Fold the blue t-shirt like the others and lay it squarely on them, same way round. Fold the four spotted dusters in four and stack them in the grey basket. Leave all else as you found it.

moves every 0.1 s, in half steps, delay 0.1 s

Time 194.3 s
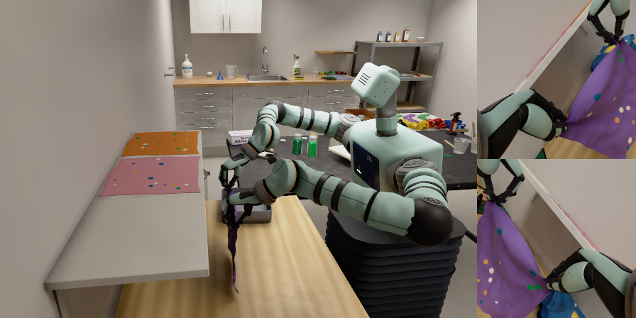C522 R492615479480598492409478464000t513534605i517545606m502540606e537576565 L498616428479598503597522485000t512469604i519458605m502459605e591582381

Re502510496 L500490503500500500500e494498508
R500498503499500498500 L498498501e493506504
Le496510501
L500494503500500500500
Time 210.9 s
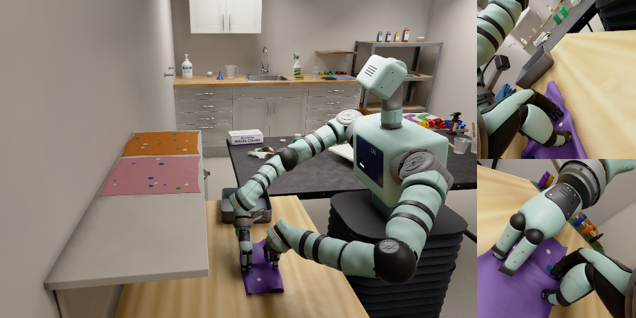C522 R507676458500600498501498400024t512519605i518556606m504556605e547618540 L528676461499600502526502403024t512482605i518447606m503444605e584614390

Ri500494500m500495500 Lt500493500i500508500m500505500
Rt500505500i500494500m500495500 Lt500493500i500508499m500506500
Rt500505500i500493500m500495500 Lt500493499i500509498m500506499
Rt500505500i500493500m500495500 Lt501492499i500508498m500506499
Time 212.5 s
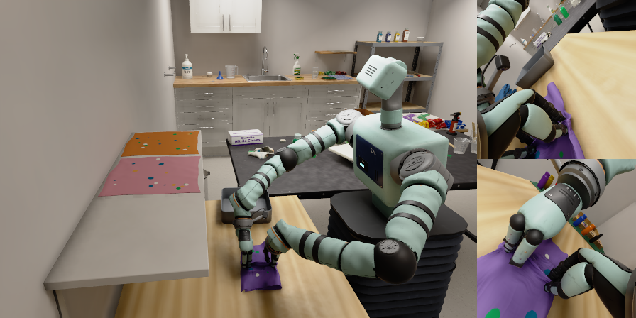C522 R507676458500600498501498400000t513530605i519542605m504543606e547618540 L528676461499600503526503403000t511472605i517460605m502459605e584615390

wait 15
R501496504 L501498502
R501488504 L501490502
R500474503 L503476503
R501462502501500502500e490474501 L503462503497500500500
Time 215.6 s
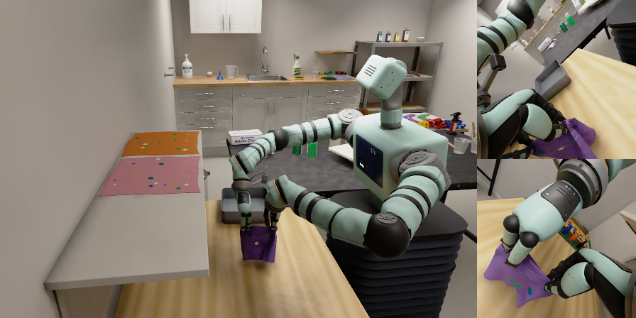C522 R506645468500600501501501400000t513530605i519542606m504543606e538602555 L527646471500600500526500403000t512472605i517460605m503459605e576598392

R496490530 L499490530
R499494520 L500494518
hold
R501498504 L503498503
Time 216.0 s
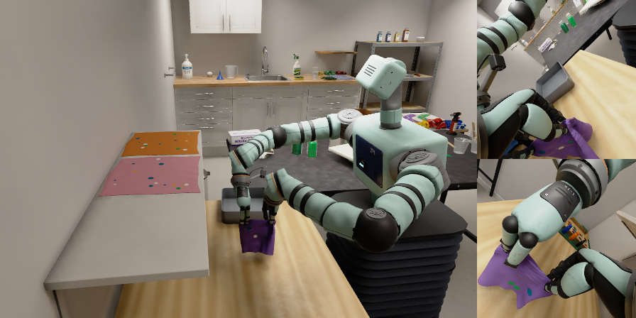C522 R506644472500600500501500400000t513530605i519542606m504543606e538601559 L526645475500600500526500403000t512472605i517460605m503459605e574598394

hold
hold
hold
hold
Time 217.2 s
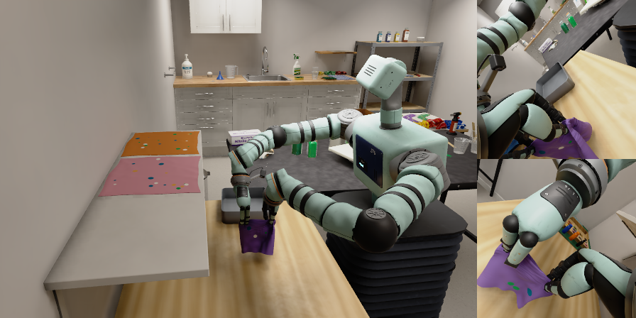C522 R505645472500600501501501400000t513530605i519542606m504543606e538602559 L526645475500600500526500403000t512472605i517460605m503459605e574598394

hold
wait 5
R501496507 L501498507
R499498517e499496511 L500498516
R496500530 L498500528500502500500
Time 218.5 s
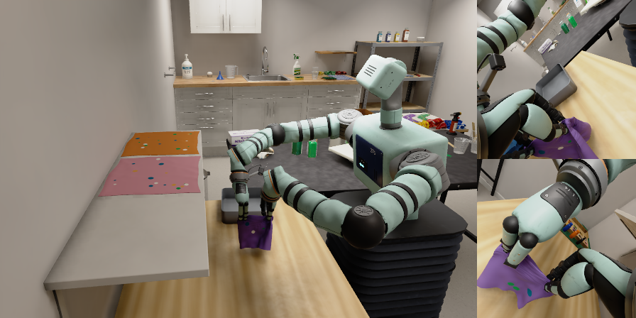C522 R504645482499600500500500400000t513530605i519542606m504543606e538602570 L524646485500600500524500403000t512472605i517460605m503459605e567600402

R493504559 L494504558500502500500e468502546
R493504559500502500500 L494504558
R493504559 L494506558
R493504559502502499500 L494504558501502502500
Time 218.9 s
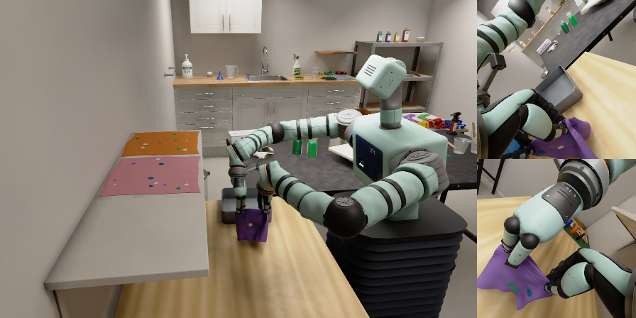C522 R502647497499600500499500400000t513530605i519542606m504543606e540603581 L522647499501600499523499403000t512472605i517460605m503459605e560600412

R493506559 L496504556
R494504558500502500500 L496506556500502500500
R494506558 L496506556500502500500
R494506561500502500500 L496506556501502502500
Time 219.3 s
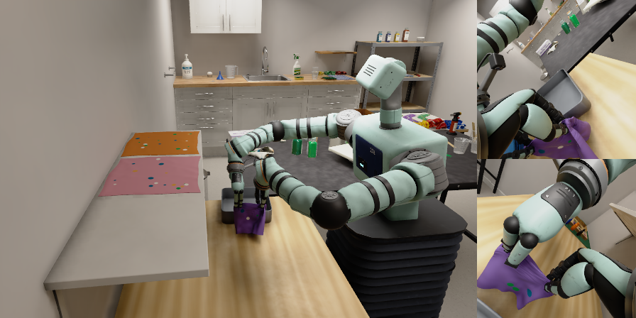C522 R500648508499600500497500400000t513530605i519542606m504543606e543604590 L521649510501600499521499402000t512472605i517460605m503459605e556602423

R494506561500504500500 L497506555501502502500
R494506558 L497506555501504502500
R496508556500502500500 L497508555
R496512556499502498500 L497512555498502501500
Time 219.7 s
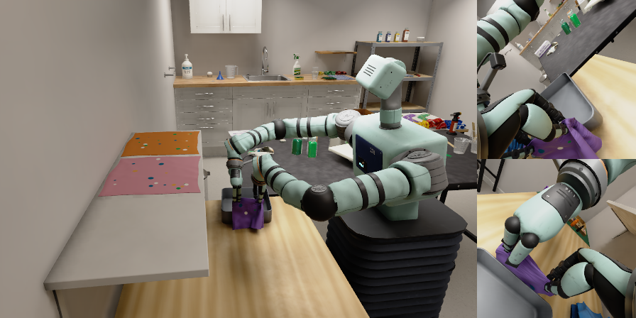C522 R499651522499600500495500400000t513530605i519542606m504543606e547605599 L520651524500600500519500402000t512472605i517460605m503459605e553604435

R496514556497502500500 L499514554496502501500
R497518555496502501500 L500520552494500500500
R499522551493502501500e519512528 L501524550494500500500
R499524545 L502524546494502500500
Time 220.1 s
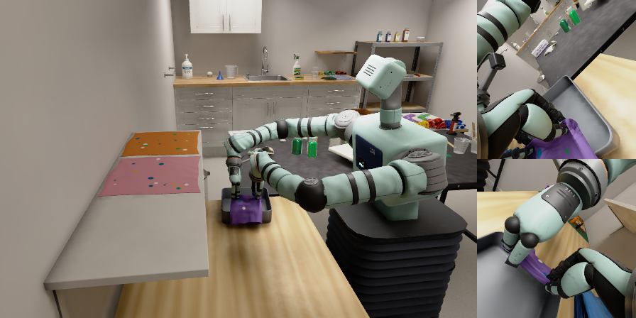C522 R498655533499600497494497400000t513530605i519542606m504543606e552608607 L519655534501600496518496402000t512472605i517460605m503459605e552605449

R500522537496500501500 L502522536
R500514524 L502516524497500500500
R500508513 L503510513
R502502506500500500500 L504502505
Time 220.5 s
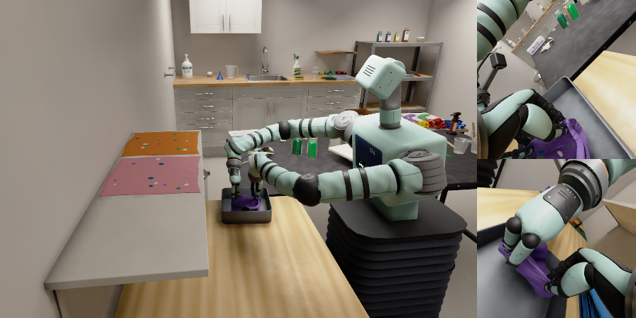C522 R498660540499600494494494400000t513530605i519542606m504543606e555610610 L518660542502600493517493402000t512472605i517460605m503459605e553607457

hold
hold
R500500500 L503500500
R501502504 L502504506
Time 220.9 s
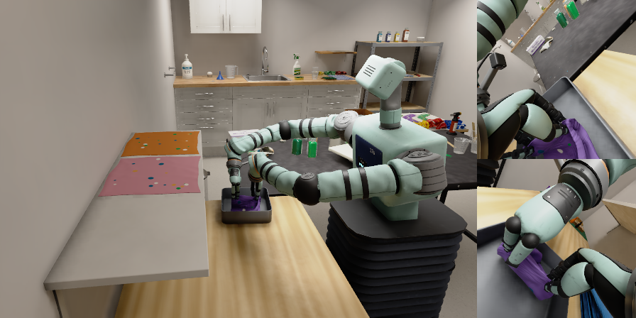C522 R498660541499600494494494400000t513530605i519542606m504543606e555610610 L519661542501600493517493402000t512472605i517460605m503459605e553607457

R501508510 L502510511
R500512518 L503514516
R501518523 L503518521
R500520524 L502522524
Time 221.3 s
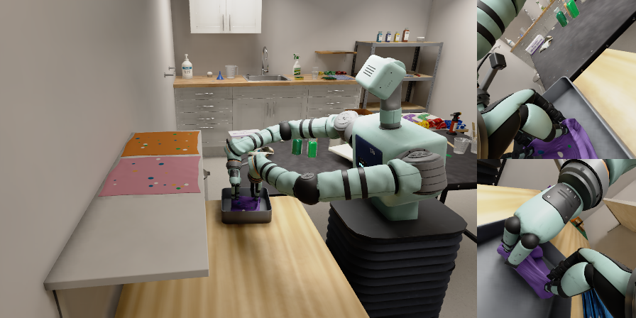C522 R497663544499600494494494400000t513530605i519542606m504543606e557612611 L518663545502600493517493402000t512472605i517460605m503459605e554609462

R500522524 L502524524
R501524523 L503524521501500502500
R500522518503500500500 L503524519e512508532
R502520514 L505520515e511502528
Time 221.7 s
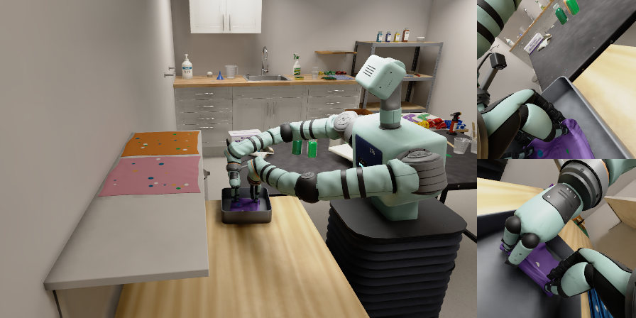C522 R497670550499600494494494400000t513530605i519542606m504543606e558614612 L518670551502600493517493402000t512472605i517460605m503459605e557612469

R502512509 L503512510501500502500e508502519
R501506504 L504506505e505502512
R501502502 L504502502e505500509
hold
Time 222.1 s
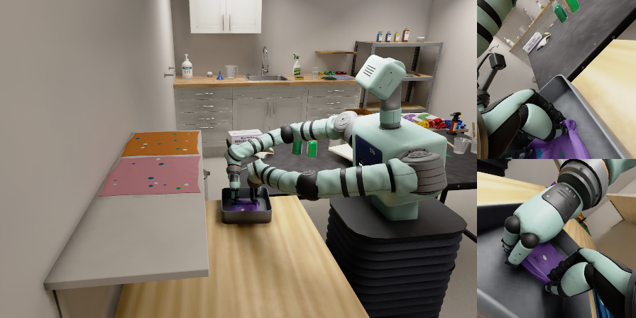C522 R497672552499600494494494400000t513530605i519542606m504543606e559615612 L518672553501600494517494402000t512472605i517460605m503459605e558611472

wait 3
Rt502523491m500492496 Lm501506497
Rt501516494i498493497m500498498 Lt503485495i499506497m501500498
Rt500502498i499507500m499507499 Lt502497498i500493500m500491500
Rt500493500i499511500m499512500 Lt501505500i500485501m500486500
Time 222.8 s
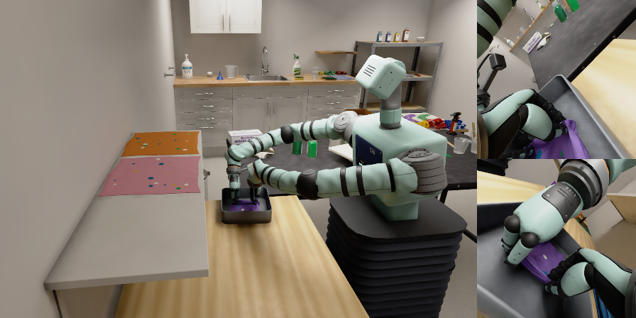C522 R497672552499600495494494400001t513531605i519544606m504545605e559615612 L518673553501600494517494402001t512470604i517458605m504456605e558611472

Rt500491500i499514500m500512500 Lt501508501i501483501m500487501
Rt499491500i499511499m500508500 Lt501508501i501488500
Rt500496500i499505500m500503500 Lt500504500i500496499m500497500
Rt500499500i500501500
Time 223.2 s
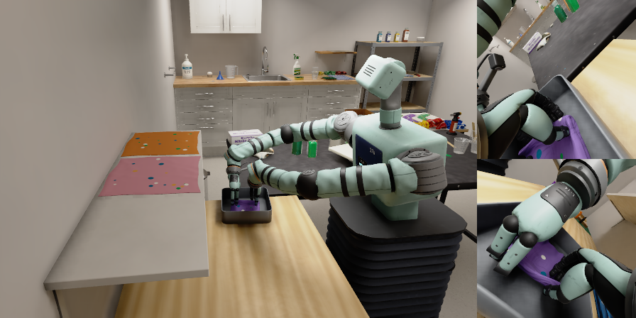C522 R497672552499600495494495400022t513522605i518557605m503556605e559615612 L518673553501600494517494402022t513477605i518443605m504443605e558611472

Ri500499500 Li500501500m500501500e500494503
R503496497
R503494497i500499500
L503494497e500492503
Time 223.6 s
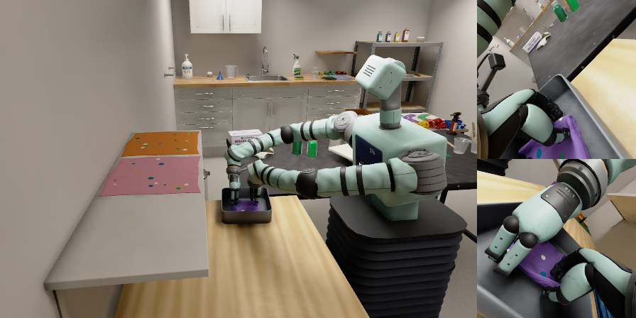C522 R497672552499600495494495400022t513522605i518557605m503556605e559615612 L518673553501600494517494402022t513478604i518443605m504444605e557610472

Le500488503
L505496496
L503494497
R502490499 L503490497503500500500e500494503
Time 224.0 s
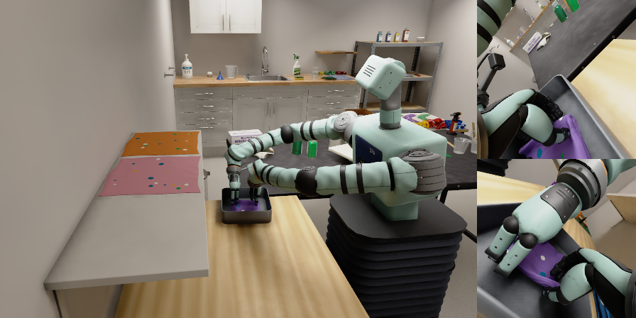C522 R497672552499600495494495400022t513522605i518556605m503556605e559615612 L518672553501600494517494402021t513478604i518444605m504444605e557608472

R503482500503500500500 L503482500e498488501
R503472503 L504472502
R503462503 L504462502
R503450503503500500500 L501452502503500500500
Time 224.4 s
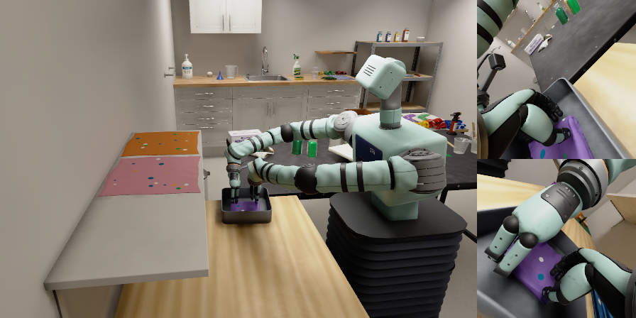C522 R497667553499600496494496400022t513522605i518556605m503556605e559612614 L518667554501600495517495402022t513478604i518444605m504444605e556604471

R503446500 L503448500
R502446493504500499500 L503444495504498502500
R501446489504500499500 L502446490506498500500
R500446484504498499500 L500446484506498500500
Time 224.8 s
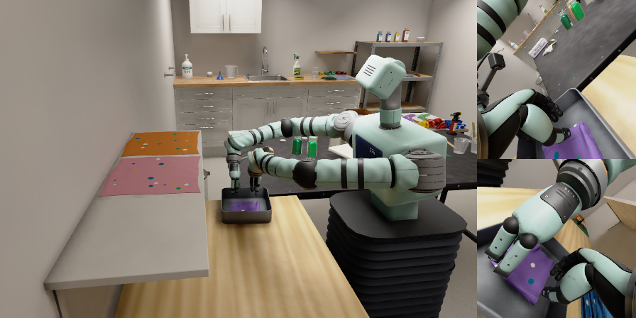C522 R497657552500600498494498400022t513522605i518556605m503556605e557606614 L518657554500600498518498402022t513478604i518444605m504444605e553598467

R500448482 L501448480
R503450476503498500500 L502450477
R505454472 L503454473500498500500e493470474
R504462470500498500500 L505462472e495472473
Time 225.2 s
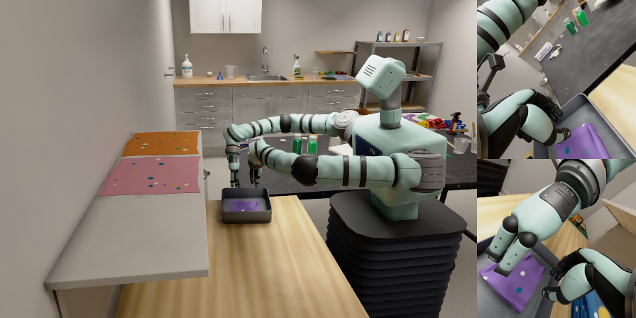C522 R497646548500600501495501400022t513522605i518556605m503556605e555601612 L518647550500600500519500402022t513478604i518444605m504444605e551591460

R503468473 L505470475
R503478479 L503478482
R502486487 L502486487
L503492492500498500500e499510496
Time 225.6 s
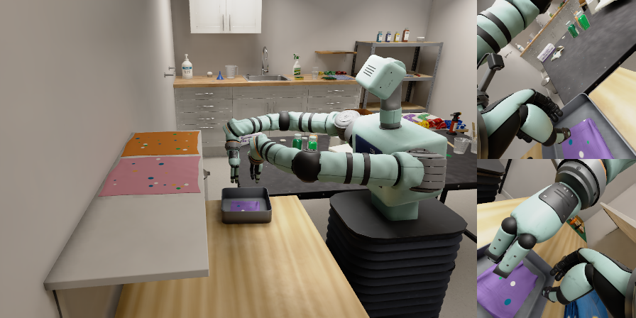C522 R497641543500600501496501400022t513522605i518556605m503556605e553599611 L518641545500600500520500402022t513478604i518444605m504444605e551588456

R503496497 Le499512498
hold
hold
hold
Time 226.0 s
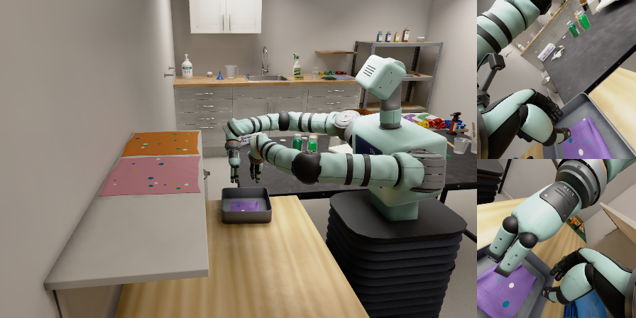C522 R497641543500600501496501400022t513522605i518556605m503556605e553599611 L518641545500600500521500402022t513478604i518444605m504444605e551589455

hold
R505496496
R503496495 L503498497
hold
L502496496
hold
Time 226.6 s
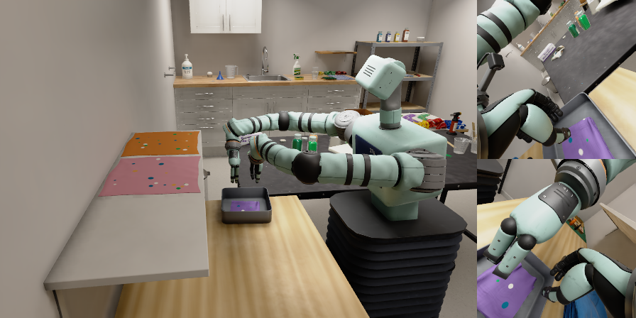C522 R497641542500600501496501400022t513522605i518556605m503556605e553599610 L518641545500600500521500402022t513478604i518444605m504444605e551589455

hold
R503490497t500497500i500503500m500503500 L505492493502500499500t500503500i500497500m500497500
R503482497497500500500 L505484485504500499500
R503470497495500497500 L506474471504498499500m500497500
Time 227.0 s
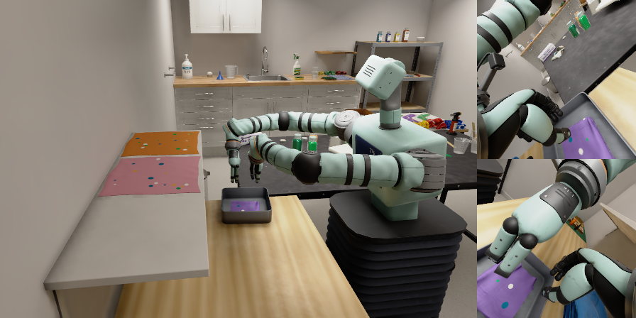C522 R497640542500600500496500400024t513521605i518558605m503558605e553599610 L518640544501600500521500402024t513479604i518442605m504443605e550588453

R502458496493500495500e496482495 L509462458507496499500
R500448494490502495500 L509454450510496497500
R502440493490502495500 L510448444512498495500
R503440492490502495500 L509448440512498495500
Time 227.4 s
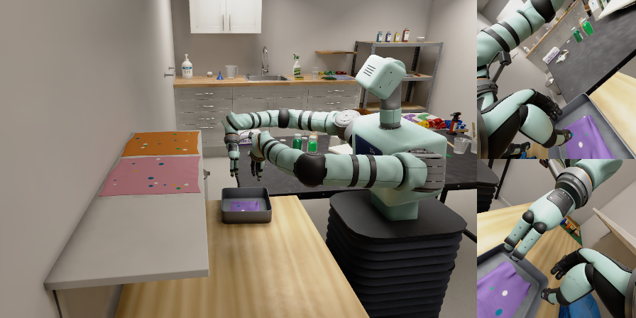C522 R497630541503600494495494400027t513519605i518559605m503559605e552594610 L519632535502600507523506403028t512481604i518441605m503441605e551585439

R502442490489502494500 L507448441512496495500
R501444492489502494500 L507448441512496495500
R502442490489502494500 L507448441509496495500
R504442489491502492500 L507448441509494495500e521486442
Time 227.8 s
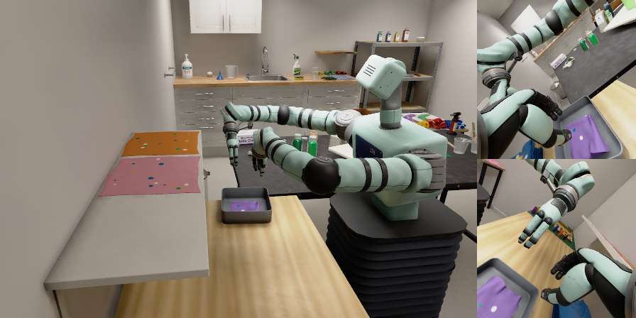C522 R497618540508599486493486401028t513519605i518559605m503559605e552590609 L520621522505599516526514405028t512481604i518441605m503441605e554582425

R502444487492502494500 L507448441510494494500e522486446
R503446485492502494500 L507446441510496494500
R504444483491504492500 L506448439510496494500
R506444482491504492500 L506450439512496495500
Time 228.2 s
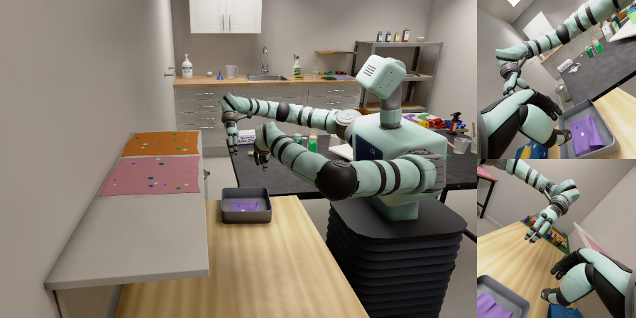C522 R497606537513597479490480402028t513519605i518559605m503559605e550586607 L521610509508597524531520407028t512481604i518441605m503441605e560579412

R504446480492504494500e487496479 L506450439510494497500
R505446478492502494500e482500473 L504448441509494495500
R505448478491502492500e484504472 L504448441510496494500
R505448478491504492500e484506472 L504452441510496494500
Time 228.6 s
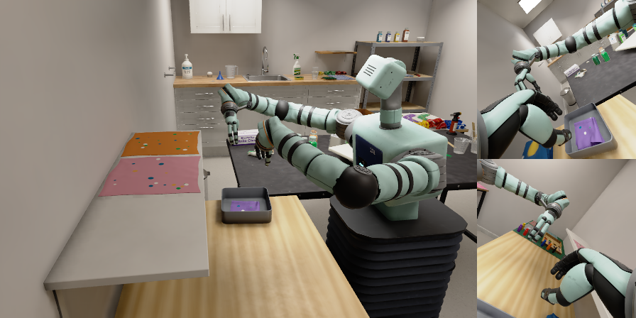C522 R498593531518594471486474405028t513519605i518559605m503559605e547586603 L522598495510594533536527411028t512481604i518441605m503441605e567578402

R506446476491504492500e485504471 L504450441510494494500
R508448475491502492500e484502469 L503450439510494494500
R506450474490502495500e484496469 L503450442510496497500
R506456476492502494500e487498469 L502458448509496495500
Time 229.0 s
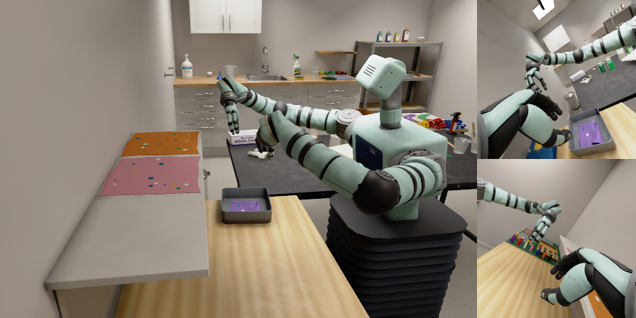C522 R499582526523591465483468407028t513519605i518559605m503559605e544585597 L522587482512591541541533415028t512481604i518441605m503441605e574577395

R506460479493502495500e488500471 L501462455507496496500e514510485
R505472485495502497500 L502472469506498498500e505516493
R503482492 L503484482e500514497
R503490497 L502490493e494510502
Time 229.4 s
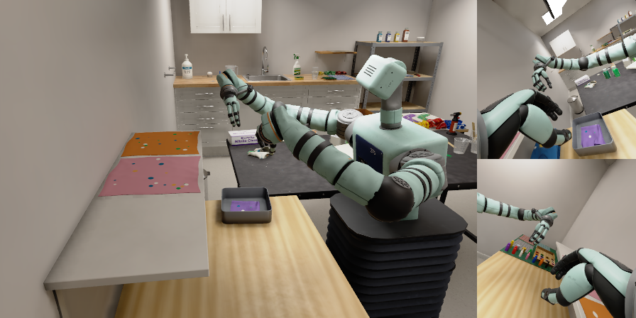C522 R499576522525589461480465408028t513519605i518559605m503559605e543584593 L522581474513588545543536417028t512481604i518441605m503441605e577578392

Le493508504
hold
hold
hold
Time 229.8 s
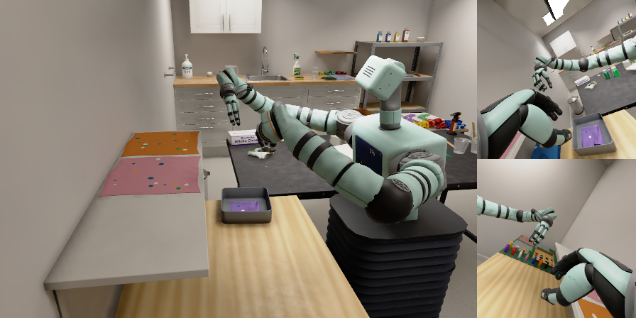C522 R499576522525589461480465408028t513519605i518559605m503559605e543585593 L522581474514588545543535417028t512481604i518441605m503441605e576579392

hold
L504498502
R504498502 L503498503
hold
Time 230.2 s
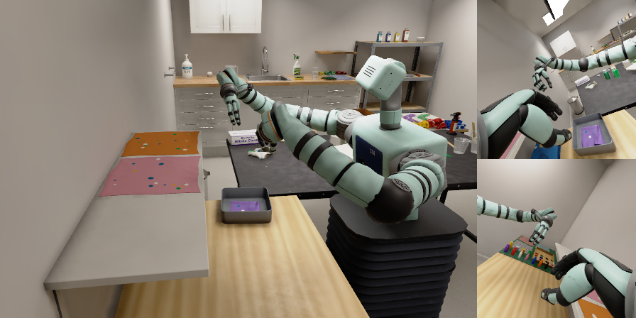C522 R499576522525589461480465408028t513519605i518559605m503559605e543585593 L522581474514588545543535417028t512481604i518441605m503441605e576579392

hold
hold
R502496496500504500500 L500496494500496500500
R501496492501508502500 L497494487497492500500
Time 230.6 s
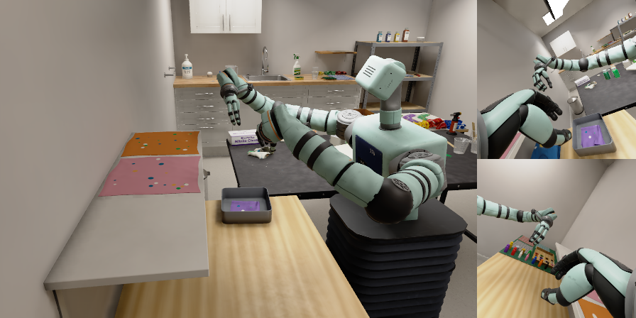C522 R499576521524589460479465409028t513519605i518559605m503559605e543585594 L522581474513589545545535418028t512481604i518441605m503441605e577579392

R500498484505514503500 L492490475494484500500
R498498476508522503500 L487486466493478501500
R497496469511528504500 L482486458489474502500
R494496466511530504500 L478486453487470503500
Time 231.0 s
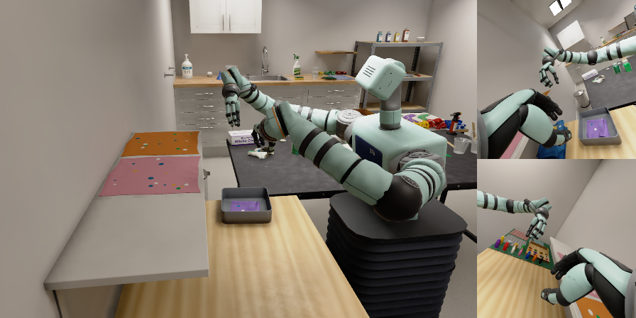C522 R498576517517591463466470411028t513519605i518559605m503559605e543583594 L518579467506591541556531423028t512481604i518441605m503441605e581575389

R490496464510530505500 L474488454489470502500
R488496465511530506500 L471490457487470500500
R485496468511532506500 L468492459486468502500
R484496469511532506500 L469494464487468503500
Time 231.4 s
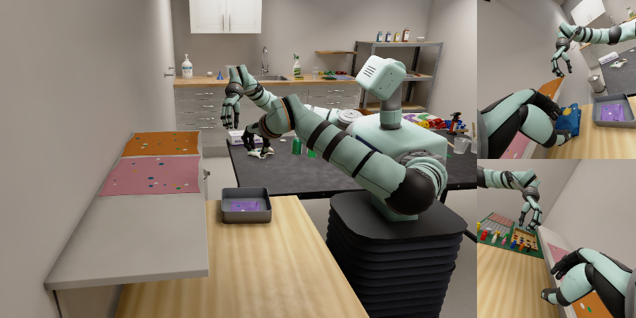C522 R494576509505595468447476419028t513519605i518559605m503559605e543578591 L511578457497595532573524436028t512481604i518441605m503441605e584570388

R482496470511530506500 L467494468487468503500
R481496472510530505500 L463496469487468500500
R476498476510532502500 L460498471489470499500
R473500475511532501500 L458498476487470498500
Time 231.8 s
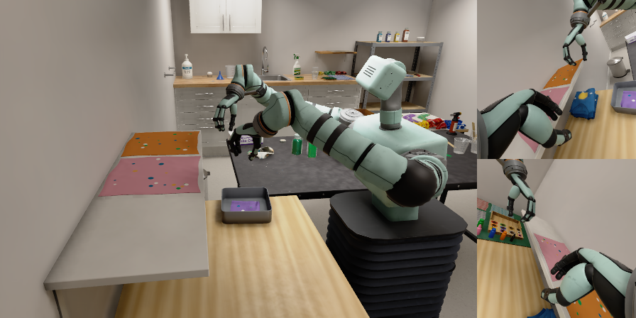C522 R489576503496597476430480432028t513519605i518559605m503559605e542572585 L502577449490597523586520453028t512481604i518441605m503441605e583567390

R472504474511532498500 L456502477488470495500e477482525
R471510475511532498500 L455506478490470495500e472482529
R469514476511532498500 L453510479490470495500
R468518475510530497500 L452514481489470494500
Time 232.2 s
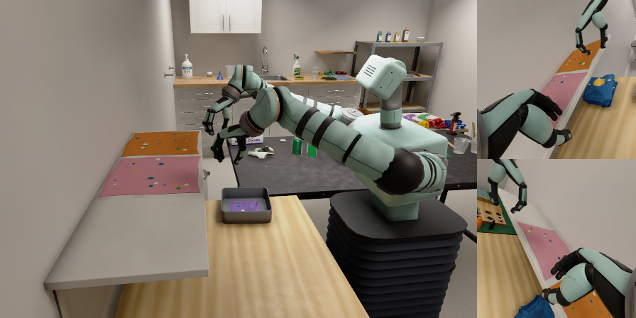C522 R481578497494599486415488449028t513519605i518559605m503559605e541566573 L491579443491599513595513473028t512481604i518441605m503441605e578563396

R467520473510530497500 L449516483488472495500
R465522475511532498500 L450520488489472496500
R468520478510530499500 L452518491492474497500
R475518480509524498500 L459516493492476497500
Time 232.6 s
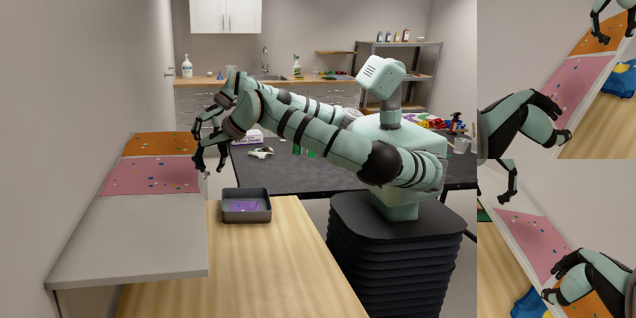C522 R473583492494600495405493470028t513519605i518559605m503559605e541564558 L480584439493600504599507493028t512481604i518441605m503441605e570562404

R483514486507516499500 L472512498493484498500
R492506494504510502500 L484506503496490498500
R500502500 L494502502
R503498503500502500500 L501498504
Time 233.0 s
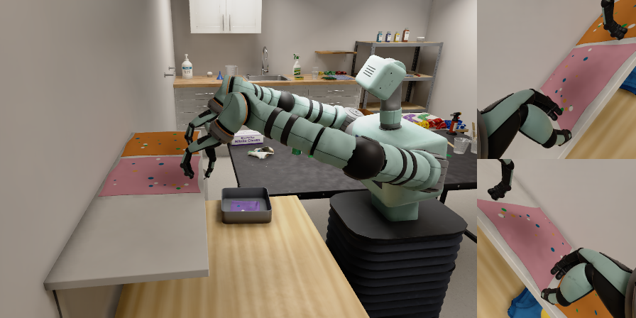C522 R470586489494600499403494478028t513519605i518559605m503559605e542564550 L475586438495600500600505501028t512481604i518441605m503441605e567562409

hold
hold
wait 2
R504498505
R502498506 L503496503
